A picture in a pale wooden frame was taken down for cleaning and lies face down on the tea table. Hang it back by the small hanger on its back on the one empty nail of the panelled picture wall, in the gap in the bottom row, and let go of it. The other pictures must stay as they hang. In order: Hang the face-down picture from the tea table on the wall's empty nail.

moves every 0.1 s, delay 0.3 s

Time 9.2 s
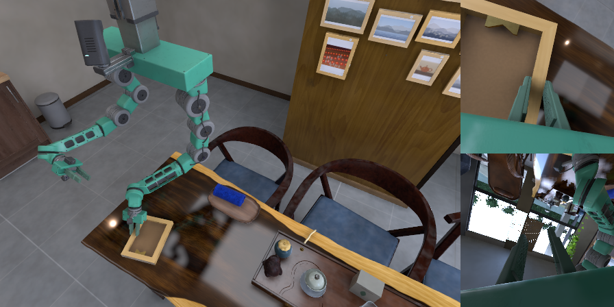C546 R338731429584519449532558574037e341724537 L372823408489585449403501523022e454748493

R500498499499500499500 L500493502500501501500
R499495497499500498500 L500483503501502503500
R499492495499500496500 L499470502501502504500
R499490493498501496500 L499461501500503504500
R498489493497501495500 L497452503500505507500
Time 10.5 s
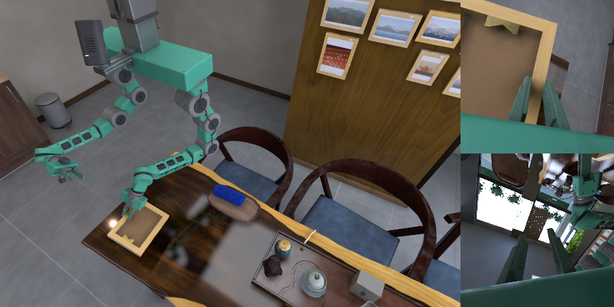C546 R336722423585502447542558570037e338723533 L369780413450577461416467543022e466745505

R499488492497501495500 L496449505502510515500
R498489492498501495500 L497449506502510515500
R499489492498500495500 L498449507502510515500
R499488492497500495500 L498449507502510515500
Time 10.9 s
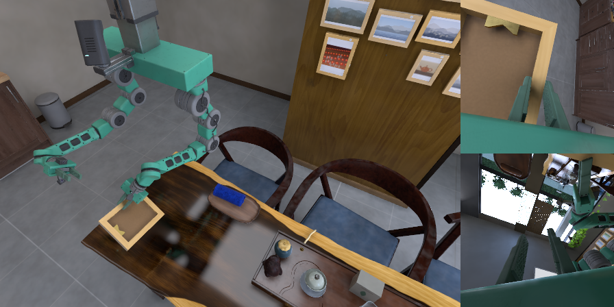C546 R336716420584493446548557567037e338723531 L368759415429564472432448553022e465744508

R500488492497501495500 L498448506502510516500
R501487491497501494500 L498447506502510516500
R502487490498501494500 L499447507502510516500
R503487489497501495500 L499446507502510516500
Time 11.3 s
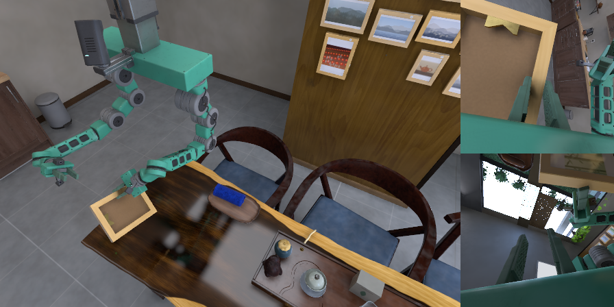C546 R335712417583486446552556564037e337722529 L367738418413547485454434559022e462744506

R504487489497501495500 L499447507502510516500
R505488489498500495500 L500447507502510515500e490502479
R507488489498500496500 L500448507502510515500e491502478
R508489489498501497500 L501454505501509514500e493501481
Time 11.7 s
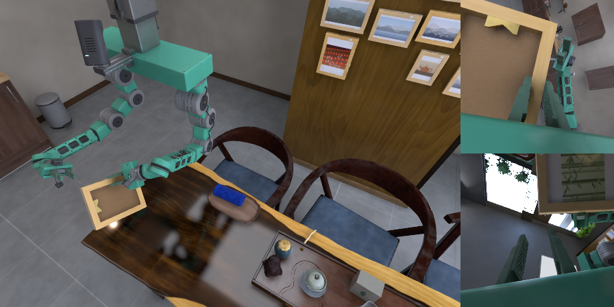C546 R337707413581477445557554562037e336722527 L367716422404527499478424562022e458744500

R509490489499501497500 L501463505501507512500e494499485
R509491489499500497500 L501472504501505509500e496499489
R509491489499500498500 L500479503501504506500e497499492
R508492491499500498500 L500488501e498499495
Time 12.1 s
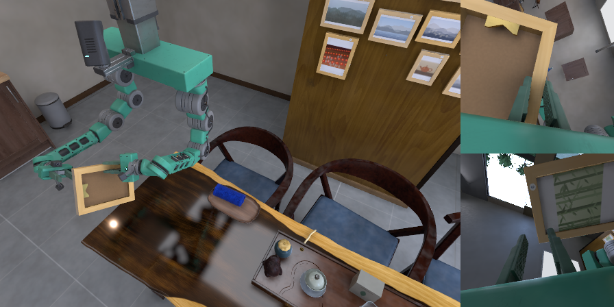C546 R340702408579472446560552560037e337721524 L367697424401508512501421561022e455744492

R506493493499501498500 Le499500499
R505496495 L500499500499500501500
R504496496499500499500
R502498497
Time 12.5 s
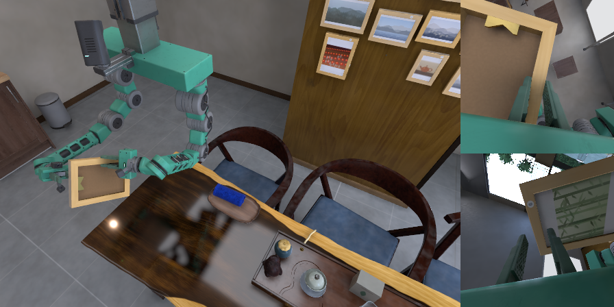C546 R343699404578469446562551559037e337721522 L367692425401503516507420560022e454744489

hold
hold
R500500500
hold
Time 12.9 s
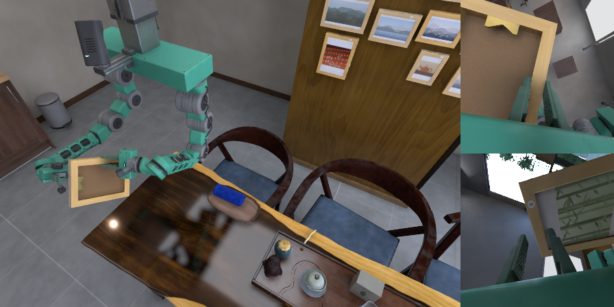C546 R344698403578467446562551559037e338720522 L367692425401502516508421560022e454744489

R503499498
R507497495
R512495492500501500500
R515494489
R515495490
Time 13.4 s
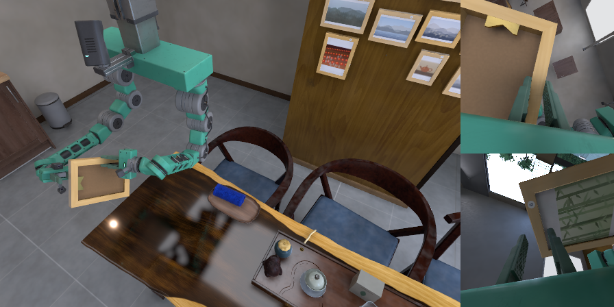C546 R345698403578467446562551559037e338720521 L367692425401502516508421560022e454744489

R512495491
R509496493
R507497495
R504499497
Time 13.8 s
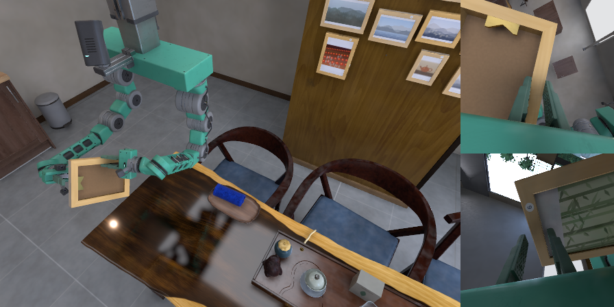C546 R351695399577467446563551559037e339720520 L367692425401502516508421560022e454744489

hold
R502500499
R501500499501500500463
hold
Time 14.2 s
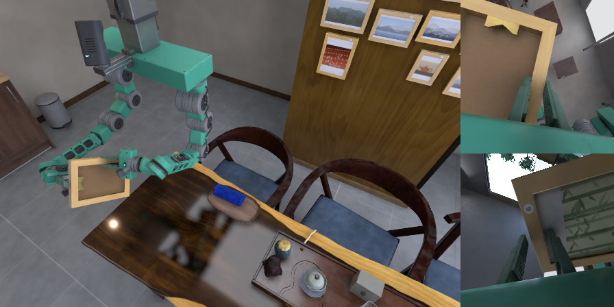C546 R353694397577467446563551559037e340719519 L367692425401502515507421561022e454744490

hold
hold
hold
hold
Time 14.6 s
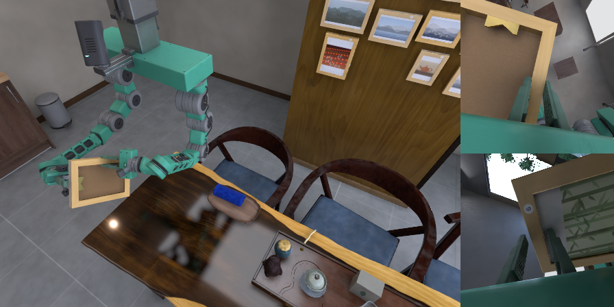C546 R353695397577468445563551559032e340719519 L367692425401502515508421561022e454744489

hold
hold
hold
hold
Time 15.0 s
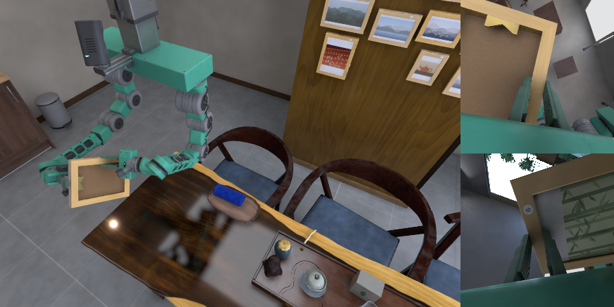C546 R353694397577468445563551559023e340719519 L367692425401502515508421560022e454744489

L500500500500500500514
hold
hold
hold
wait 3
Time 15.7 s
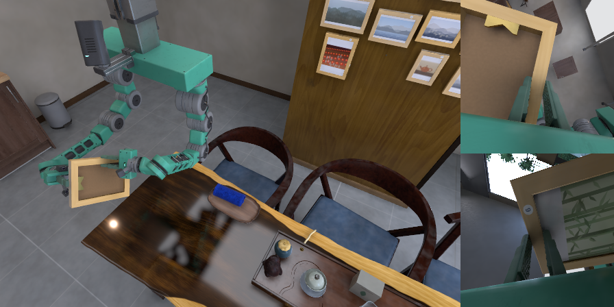C546 R353695397577468445563551559022e340719519 L367692425401502515508421560023e454744489

hold
R499499501 L503500499
R496500503 L510500497
R492502505500501499500 L518499496
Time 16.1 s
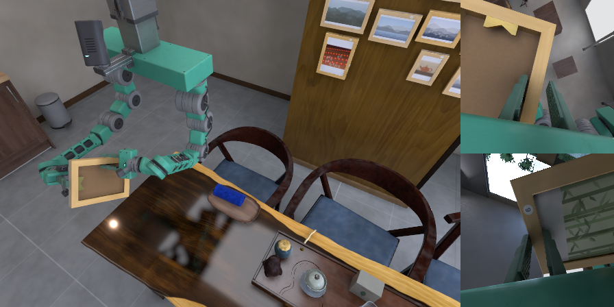C546 R353695397578468446562552559022e340719519 L367692425401502515508421561036e454744489

R488504507 L525498494
R489505506499501502500 L534501492500499499500
R493506501498503505500 L545506488499498497500
R500505495496505508500 L543515488499496492500
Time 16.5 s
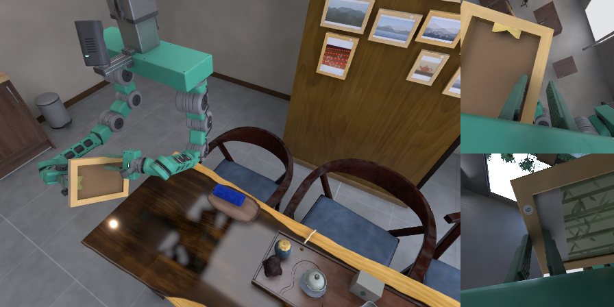C546 R350696399577468445563552558022e339720520 L374691423401502515508421560036e454744489

R504505490495507510500e502498501 L529527490498492487500
R506505487495508512500e503497500 L516536494498490484500
R506505487495508513500e504497501 L510539496498489483500
R507506486495508513500 L509539495498490482540
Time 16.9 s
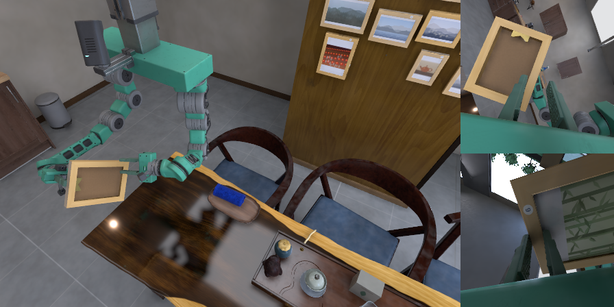C546 R350698398577474442559562551022e339720521 L390697419401512509496422562036e455744491

R507505486494508512500 L508538495498490482540
R507505486494508512500 L509538495498489482540
R507504487494508513500 L510538495497489483540
R506504487495508513500 L511538495497489483540
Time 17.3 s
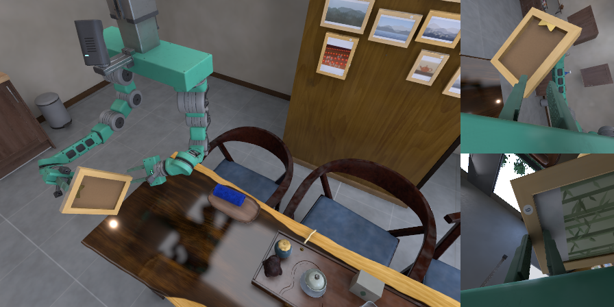C546 R352701392574483435551577538022e341720521 L393713417407536494468428561036e455743500

R506504487495508512500 L510538495498489482540
R506504487494508512500 L511537496498489482540
R506505487494508512500 L512536496497489483540
R506504486494508513500 L512536496497489483540
